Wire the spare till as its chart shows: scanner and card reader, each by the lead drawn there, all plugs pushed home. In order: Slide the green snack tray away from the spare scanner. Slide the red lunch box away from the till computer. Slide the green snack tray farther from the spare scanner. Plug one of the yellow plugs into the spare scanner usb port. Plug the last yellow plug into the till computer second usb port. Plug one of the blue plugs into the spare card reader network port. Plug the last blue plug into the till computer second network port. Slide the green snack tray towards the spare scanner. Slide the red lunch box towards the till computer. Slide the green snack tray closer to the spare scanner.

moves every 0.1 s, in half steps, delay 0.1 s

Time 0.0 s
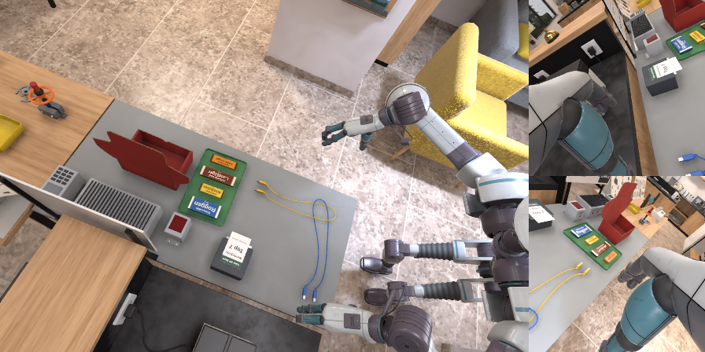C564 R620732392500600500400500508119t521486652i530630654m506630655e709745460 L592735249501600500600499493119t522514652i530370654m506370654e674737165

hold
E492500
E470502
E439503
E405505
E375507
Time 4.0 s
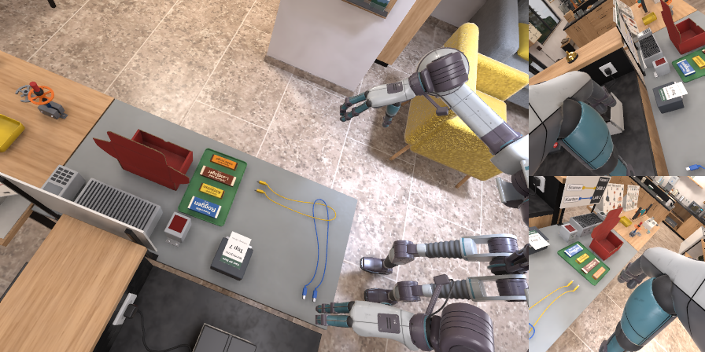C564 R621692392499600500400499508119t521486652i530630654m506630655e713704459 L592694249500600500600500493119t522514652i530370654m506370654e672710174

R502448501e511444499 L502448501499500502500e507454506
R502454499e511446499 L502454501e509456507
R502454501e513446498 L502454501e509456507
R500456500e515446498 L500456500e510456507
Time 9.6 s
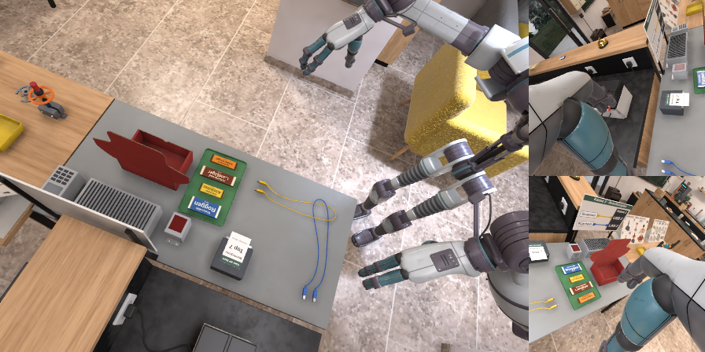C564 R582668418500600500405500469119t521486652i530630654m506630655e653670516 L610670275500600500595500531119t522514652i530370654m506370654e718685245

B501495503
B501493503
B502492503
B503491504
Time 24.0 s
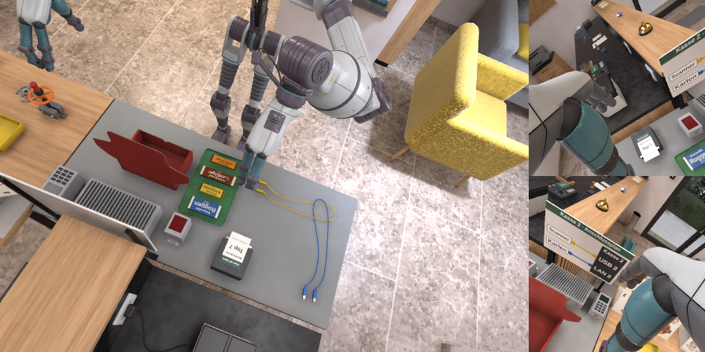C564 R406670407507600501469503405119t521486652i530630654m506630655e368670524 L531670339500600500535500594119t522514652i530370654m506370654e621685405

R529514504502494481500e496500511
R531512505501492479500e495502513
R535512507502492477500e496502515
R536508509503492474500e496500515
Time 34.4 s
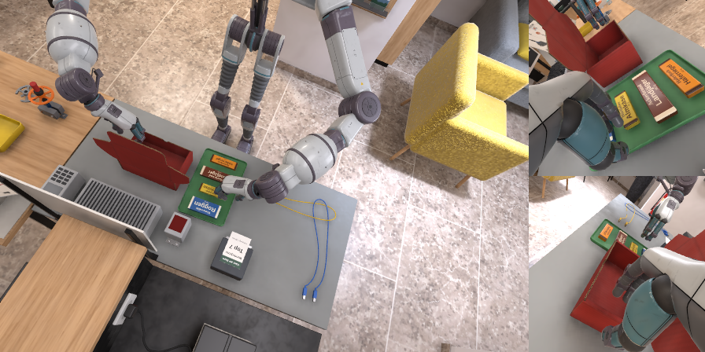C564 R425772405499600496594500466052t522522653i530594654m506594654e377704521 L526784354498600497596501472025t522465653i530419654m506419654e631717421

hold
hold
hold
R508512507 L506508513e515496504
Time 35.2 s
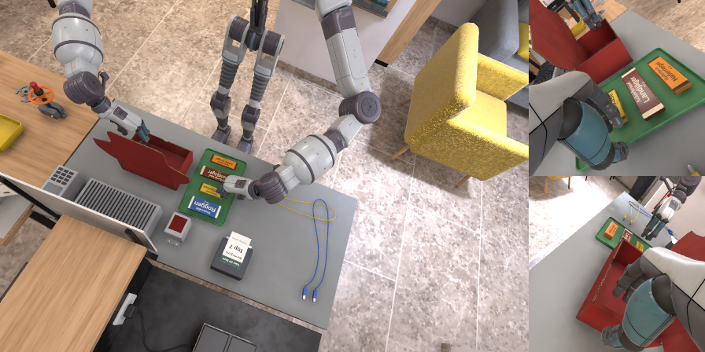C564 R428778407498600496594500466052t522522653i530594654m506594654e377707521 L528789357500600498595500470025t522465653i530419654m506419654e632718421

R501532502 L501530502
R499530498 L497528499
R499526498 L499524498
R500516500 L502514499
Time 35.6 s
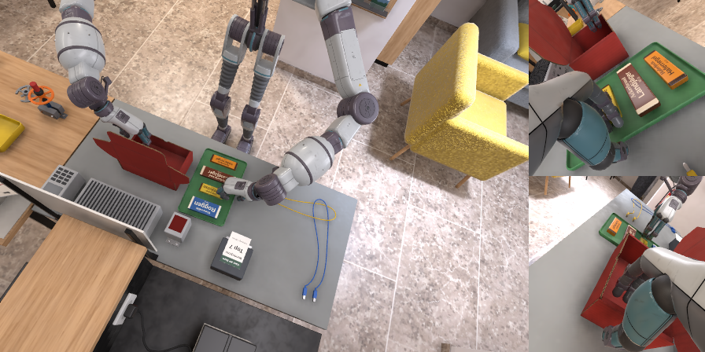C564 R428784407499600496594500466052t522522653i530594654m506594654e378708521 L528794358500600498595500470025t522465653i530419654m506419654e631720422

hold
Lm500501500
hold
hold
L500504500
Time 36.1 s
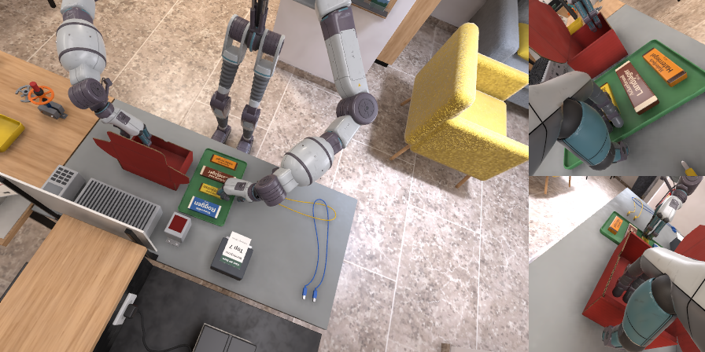C564 R429785407499600496594500466052t522522653i530594654m506594654e379709521 L528796358500600498595500470025t522465653i530419654m506420654e630721423

L500508500
L500508500
Lm500499501
L500508500
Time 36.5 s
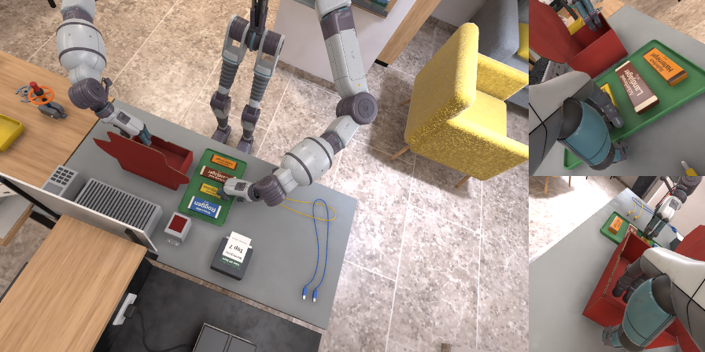C564 R429785407499600496594500466052t522522653i530594654m506594654e379709521 L528796358499600498595500470025t522465653i530419654m506420654e630721423

hold
Rt500502500i500499500m500499500 Li500501500m500500501
Rt500505500i500495500m500495500 Lt500497500i500505500m500504500
Rt500505500
Rt500505500i500495500m500495500 Lt500497501i500505500m500505500
Rt500504500i500495500m500495500 Lt500497500i500505500m500504500
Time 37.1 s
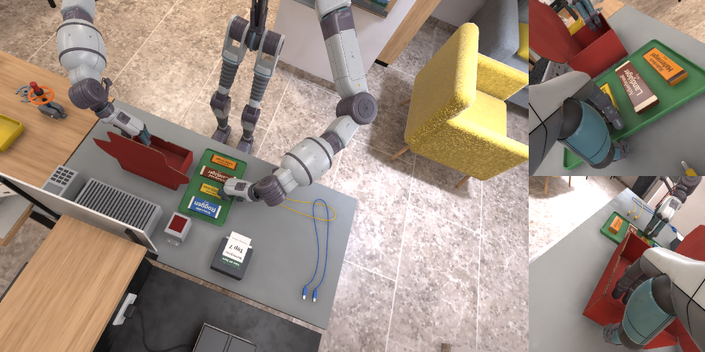C564 R429785407499600496594500466043t522527653i530590654m506590654e379709521 L528796358499600498595501470018t522462653i530424655m506425654e630721423

Rt500504500m500495500 Lt500496500i500505500m500504500
Rt500504500i500495500m500495500 Lt500495500i500506500m500505500
Rt500504500i500495500m500495500 Li500506499m500504500
Rt499504500i500495500m500495500 Lt499496500i500506499m500504500
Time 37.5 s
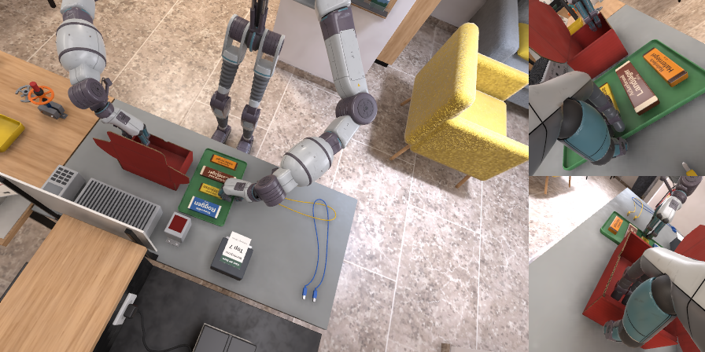C564 R428785407499600496594500466032t522531653i530584654m506584654e379709521 L528796358499600498595500470008t522458653i530428655m506430654e630721423

Rt499504500i500495500m500495500 Lt499495500i500506500m500505500
Rt500504500i500495500m500495500 Lt500495500
Rt500504500i500495500m500495500 Lt500497499i500501499m500500499
Rt500505500i500495500m500495500 Lt501491496i500505497m500501498
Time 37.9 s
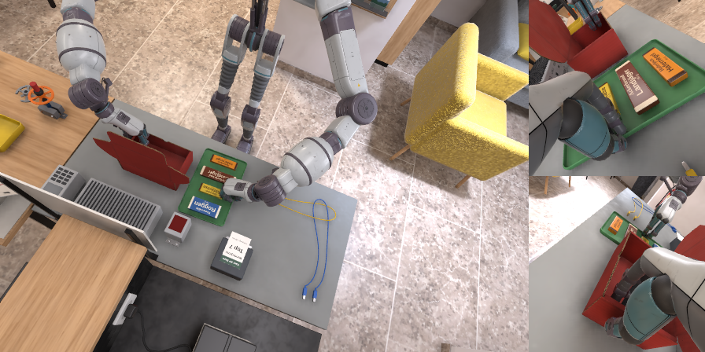C564 R429785407499600496594500466021t521536653i530578655m506577654e379709521 L528796358499600498595500470000t521455654i530434655m506434655e630721423

Rt500505500i500495500m500495500 Lt502484494i500509496m500503498
Rt500505500i500495500m500495500 Lt502483494i500510496m500505498
Rt500505500i500495500m500495500
Rt500505500i500495500m500495500 Li499510496m500505498
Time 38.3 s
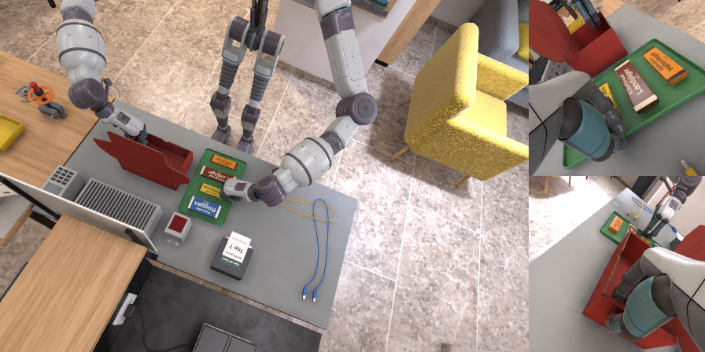C564 R429785407499600496594500466009t522542653i530571655m506571655e379709521 L528796358500600498596500470000t522452652i530435654m506434653e630721423

Rt500500499m499500500
Rt500507497i500496498m500498498
Rt501515495i500492496m500496497
R497500504t502521493i500489495m501494497 L501502502
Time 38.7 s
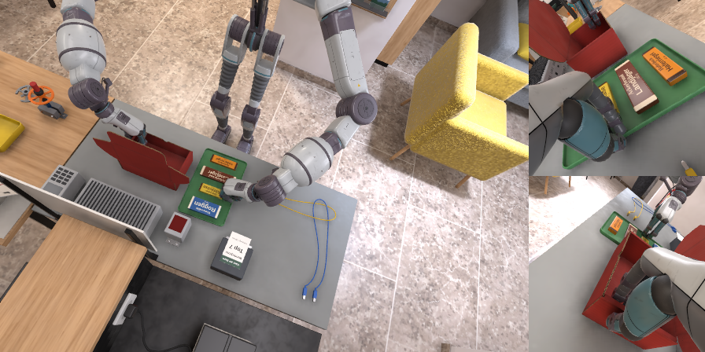C564 R429785407499600496594500466006t521543653i530569655m506570654e379709521 L528796358500600498595500470000t522452652i530435654m506435653e630721423

R487498520500504500500t502519494 L501498506
R476498537500510500500 L504494512
R466500553500514500500 L505492520
R462500559500514500500 L506494526
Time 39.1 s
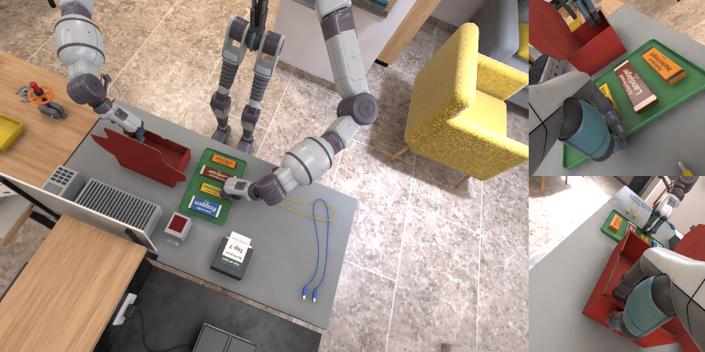C564 R425785412498600496593500462004t522544653i530569654m506570654e377708526 L529796359500600498595500470000t522452652i530435654m506435654e631721423

R459498562500514500500 L505496529
R461500562500516500500e478468569 L506498526
R460500560500516500500 L508498525
R460500560500516500500 L509500527
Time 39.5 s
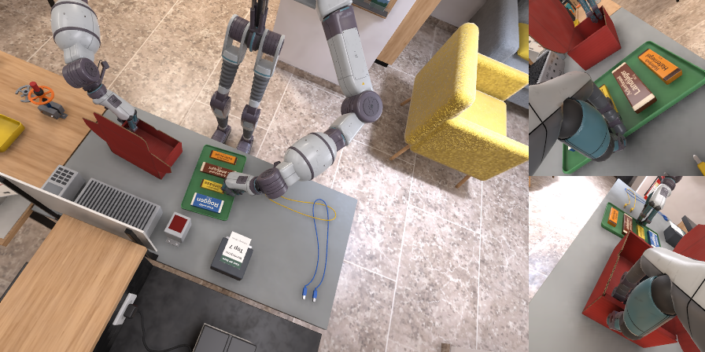C564 R417785424498600496588500452004t522544653i530569654m506570654e372703540 L530795364500600498596500470000t522452652i530434654m506435653e635721425

R461502562502514499500 L507502528
R461500562500516500500 L506498526
R460498560500516500500 L508496525t501483494i499511495
R463500561500516500500 L507500528501502502500e521492507
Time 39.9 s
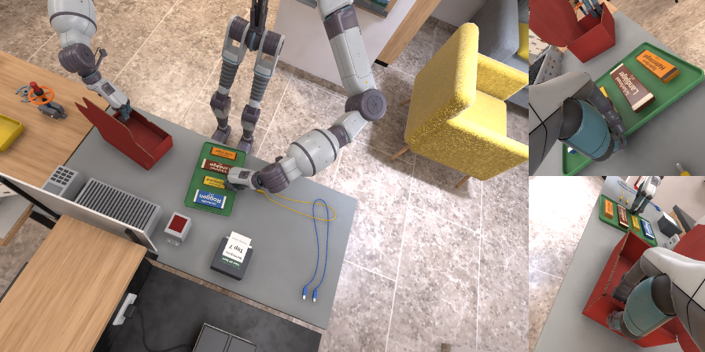C564 R409785437497600496582500443004t522544653i530569654m506570654e369697554 L532795370500600498596500470000t522452652i530434654m506436653e640720428

R463500561502516499500 L507502528
R460500560502516499500 L508500525
R460500558500516500500 L509500527
R460500560500516500500 L507498528
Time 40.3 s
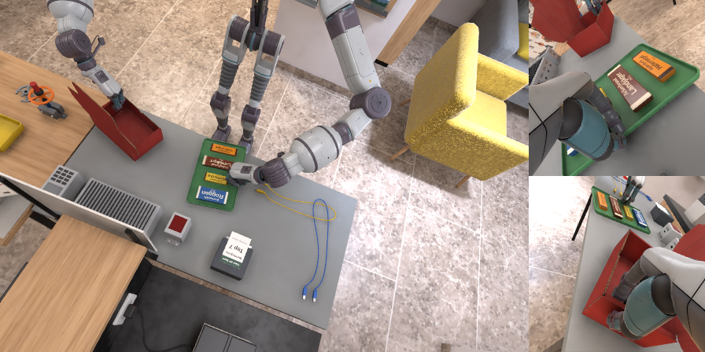C564 R401785449497600497575500434004t522544653i530569654m506570654e368690567 L533795375499600498595500470000t522451652i529433654m506436653e644719430

R461502562500516500500 L507500528
R461500562500516500500 L506498526t500489496i501511496m501502499
R463500561500516500500 L508500525t501495499i501505499m500499501
R462500559500516500500 L507502523t501498500i500503499m500498501
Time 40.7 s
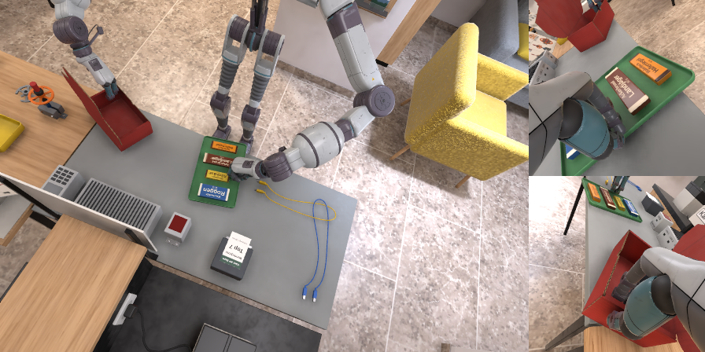C564 R393785461497600497567500426004t522544653i530569654m506570654e368680579 L534795381499600498595500470000t521448651i530435654m506438652e647718432

R468500549500514500500 L507504519t501497499i499504499m500499501
R475500539500510500500t502513496i499492497m500495498 L505504515t501495498i500505498
R486500521500506500500t501504499i500497499m500498499 Lt501499499i500501499m500497500
Rt500499500i500501500m500501500 Lt500506501i500494500m500491501
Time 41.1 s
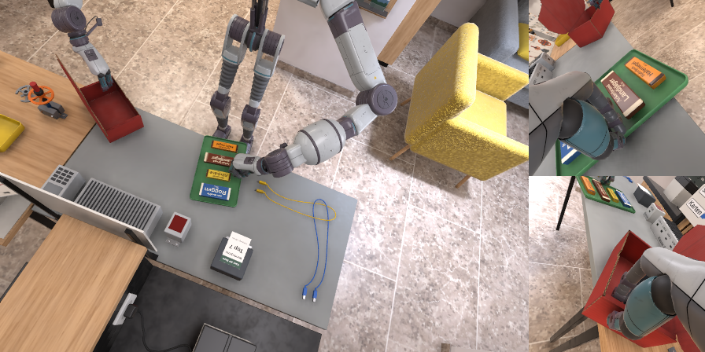C564 R387785471497600497560500420005t522544653i530569654m506570654e369672587 L536795384499600498595500470000t521449652i530435654m506436653e650718434

Lt500511501i500489501m500488501
Ri500501500m500501500 Li500489501m500490501
Rt500500499i500501500m500501500
Rt500498500i500503500m500503500 Li500498500
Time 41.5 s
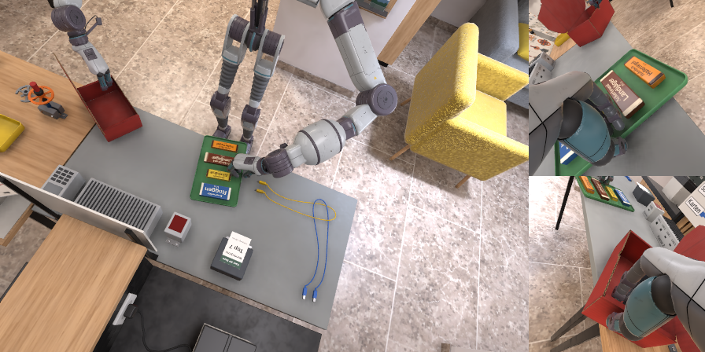C564 R387785471497600497560500420008t522542653i530571654m506571654e369671587 L536796384499600498595500470015t521459653i530424655m506424654e650718434

Rt500493500i500508500m500507500
Rt500490500i500511500m500510500
Rt500492500i500509500m500509500
hold
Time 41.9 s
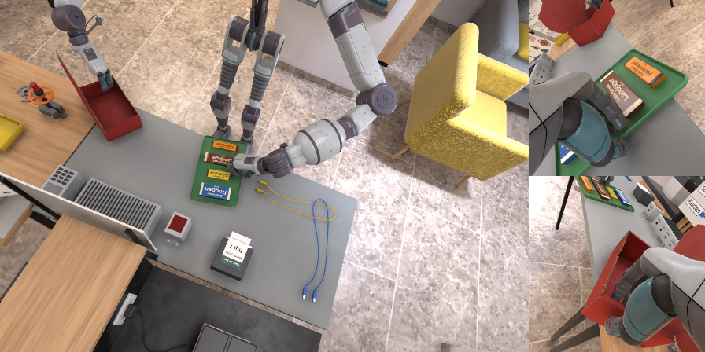C564 R387785471497600497560500420025t521535653i530580654m506580654e369671587 L536795384499600498595500470017t521460653i530423655m506423654e650718434

hold
hold
Ri500501500
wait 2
L501502502500496500500
L501504502500492500500
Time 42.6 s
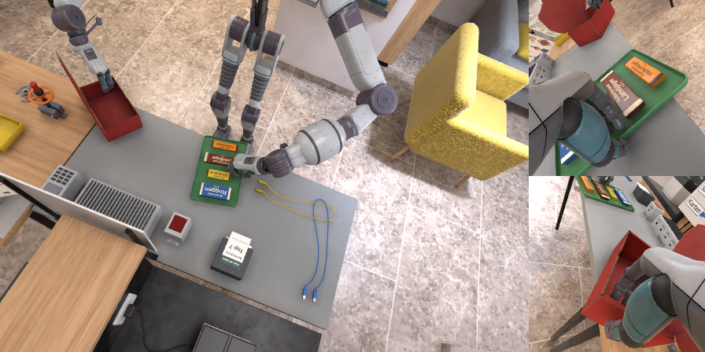C564 R387785471497600497560500420031t521532653i530584654m506583654e369671587 L536795384499600498595500470017t521460653i530423655m506423654e650718434

L500504500500490500500
L498504501500490500500
hold
hold
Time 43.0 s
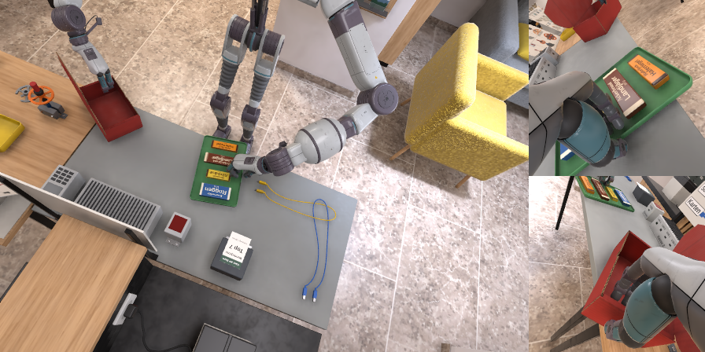C564 R387785471497600497560500420031t521532653i530584654m506583654e369671587 L535796384499600498597500476017t521460653i530423655m506423654e651718435

L502502499
Lt500498500i500503500m500503500
Lt500496500i500505500m500504500
Li500505500m500505500
Lt500497500i500505500m500505500
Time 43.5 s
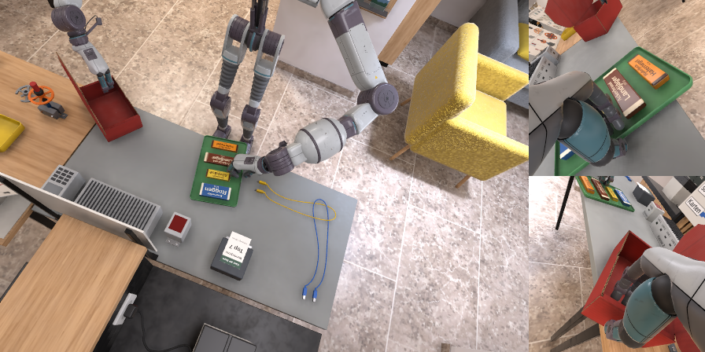C564 R387785471497600498560500420031t521532653i530584654m506583654e369671587 L536796384499600498597500476013t521459653i530425655m506426654e651718435

Lt500497501i500505500m500505500
Li500506500m500505500
Lt500496500i500506500m500505500
Lt500494500m500504500
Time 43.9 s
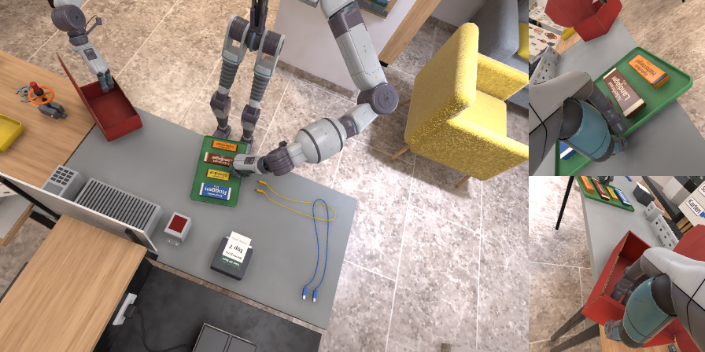C564 R387785471497600497560500420031t521532653i530584654m506583654e369671587 L536796384499600498597500476003t522455654i530431655m506432654e651718435

L504502507t500498499i500503499m499500500
L507502519t501490497i500508497m500501499
L511502530t502482493i499513494m500504497
L511500535t503476491i499516493m501506497
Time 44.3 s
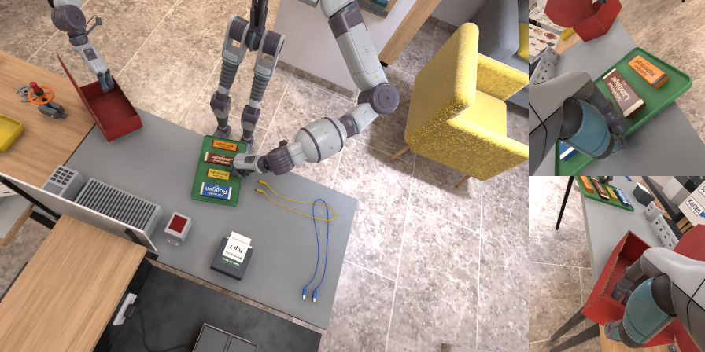C564 R387785471497600498560500420031t521532653i530584654m506583654e369671587 L536796386499600498597500476000t521453654i530433655m506434654e653718435

L511500535
L511500535i499517493
L510502524t501489496i500509497m500502499
L504502512t500501500i501500500m499500500
